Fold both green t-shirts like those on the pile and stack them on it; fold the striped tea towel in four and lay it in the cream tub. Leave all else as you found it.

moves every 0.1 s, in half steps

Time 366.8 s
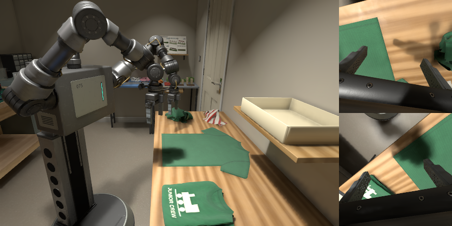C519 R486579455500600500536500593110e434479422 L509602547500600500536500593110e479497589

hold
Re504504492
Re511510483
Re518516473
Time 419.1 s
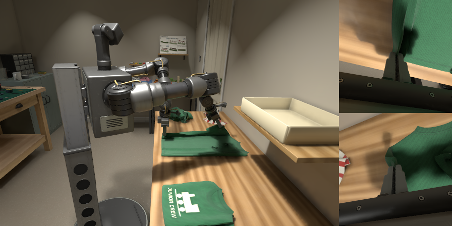C519 R586617525553584515506515401003e545537457 L496631518499600508505508400003e488530564

R501498452508502504500 L501498488506500500500
R503500452508502504500 L501500490506500500500
R503504452510502505500 L499500488506500500500
R503506450510504507500 L501502488506500500500
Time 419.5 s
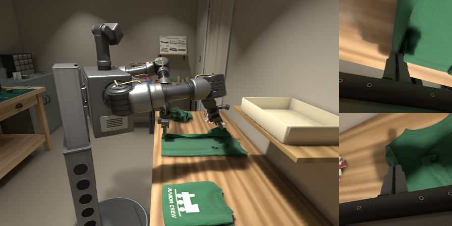C519 R586617517551584518504519402003e549537446 L496630516499599511504511401003e489530559

R503510450512504507500 L501502488508500500500
R503512452512502507500 L501502490508500500500
R503516452512502505500 L501502490508500500500
R505518452510502505500 L499504490506500500500
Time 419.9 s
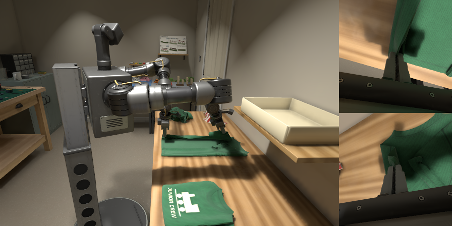C519 R587619507548584524501527404003e551539432 L496631514498599516504516401003e490530553

R505518454510502507500e504512434 L499504490506500500500
R504518458512502507500e503514438 L501504490506500500500
R502522462512502507500e499514440 L501506490506500500500
R502528464514502507500 L501508490506500500500
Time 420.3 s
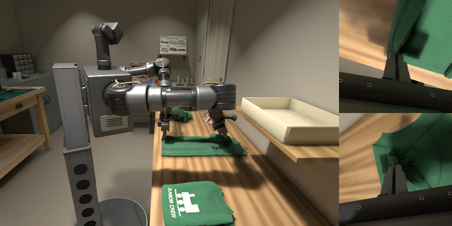C519 R587622499545584529499533406003e552542421 L496631512498598520504520402003e491530548

R502530466514500507500 L500510492506500498500
R502534468514500507500 L500510492506500500500
R502538472514500507500 L499514490506500500500
R503540474514502507500 L500514492506500500500
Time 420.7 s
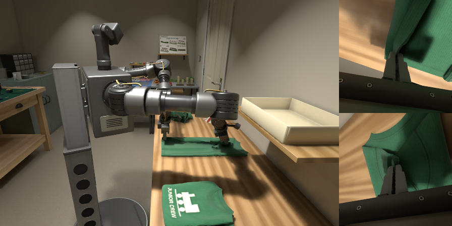C519 R588629492541583536497541409003e551548410 L496634510498597524504524403003e492532543

R503528482 L500510496
hold
hold
hold
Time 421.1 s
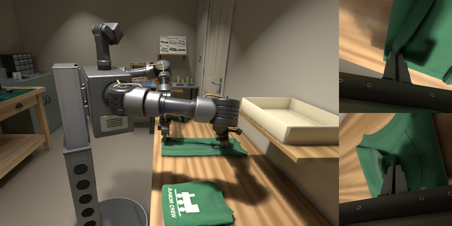C519 R588633490540583539495545411003e550551406 L496635509498597526504526403003e492533541

hold
R500500500
R500500500500500500510 L500500498500500500510
R498498498500500500505 L498498494496500500504
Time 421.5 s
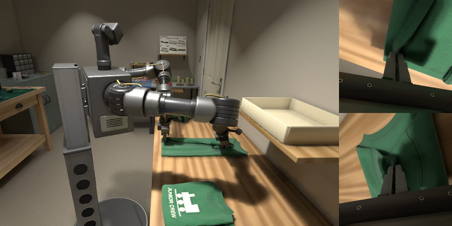C519 R588633490540583539495545411008e550551406 L496635509498597525504525403003e492533541

R498494496500500500504 L499498488490500499509
R498492494 L501498486486498499500
R498490492500498500516 L501498484486500497510
R499492488498498500500 L501496484484500497500
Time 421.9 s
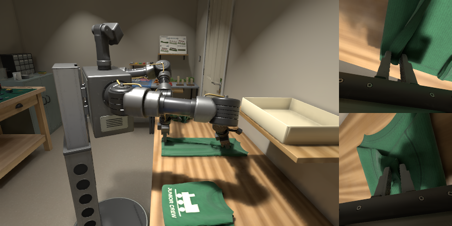C519 R588632489540583539495545411022e550550405 L496635507499598518505518402022e492533545

R499492486494498500510 L499496484484500499510
R499494482492500500500 L501498484482500499500
R499492484490500499508 L499498486482500499508
R499490482490500499500 L501496488482500499500
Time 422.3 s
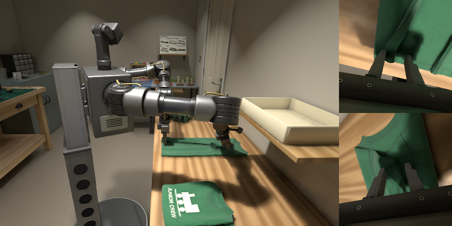C519 R588630486540584536496541409040e550548404 L496634504500600508505508400040e491534551

R497486486488500499500 L501494490484500499500
R491480485484498499500 L500488496490500499500
R483472487482496499500 L498478498
R471460488480496497500 L500464502
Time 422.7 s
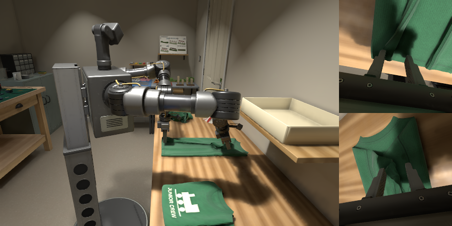C519 R587627483540587529497532405040e550544406 L496632503500600500505500400040e491534556

R463450488480496497500 L500454504
R455440489478496497500e498438532 L500446506e489450509
R453440489480496499500e496434530 L498444508
R466458494486496499500e497454524 L498460506
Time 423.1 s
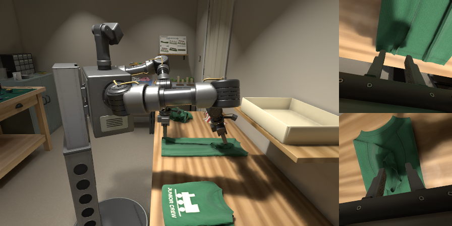C519 R579617481541589519501520402040e550534411 L496623504501600500505500400040e489525557

R484480497e499482514 L498480502
hold
hold
hold
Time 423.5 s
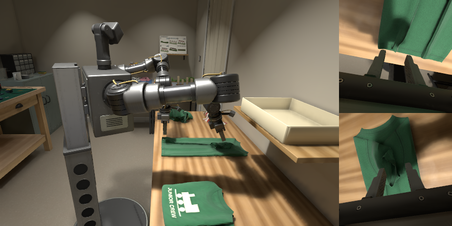C519 R577614481541590516502517402040e550531412 L496620504500600500505500400040e488523558

hold
hold
R496498502
R496498502 L500500502
